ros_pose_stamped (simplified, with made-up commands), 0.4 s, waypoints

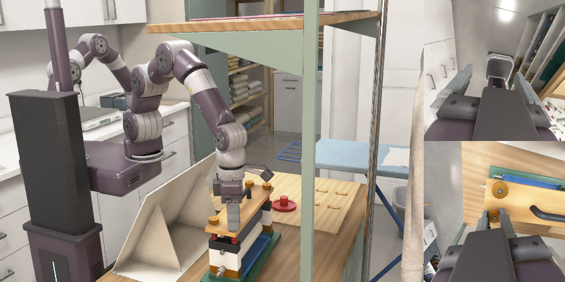R -114 -579 191, 0 -1 -100, 93 37 0, 25. L 443 134 178, 0 0 -100, 0 -100 0, 94. Base. Camera -985 -994 693, 85 45 -28, 46 -89 -5
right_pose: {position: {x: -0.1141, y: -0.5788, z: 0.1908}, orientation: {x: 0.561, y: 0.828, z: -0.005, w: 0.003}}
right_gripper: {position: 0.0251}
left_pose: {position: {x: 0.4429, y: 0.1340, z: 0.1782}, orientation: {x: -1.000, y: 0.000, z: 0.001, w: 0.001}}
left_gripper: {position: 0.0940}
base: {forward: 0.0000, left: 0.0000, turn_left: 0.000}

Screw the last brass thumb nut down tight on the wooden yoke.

right_pose: {position: {x: -0.1142, y: -0.5784, z: 0.1919}, orientation: {x: 0.780, y: 0.626, z: -0.003, w: 0.007}}
right_gripper: {position: 0.0000}
left_pose: {position: {x: 0.4428, y: 0.1343, z: 0.1782}, orientation: {x: -1.000, y: 0.000, z: 0.001, w: 0.000}}
base: {forward: 0.0001, left: 0.0000, turn_left: 0.000}
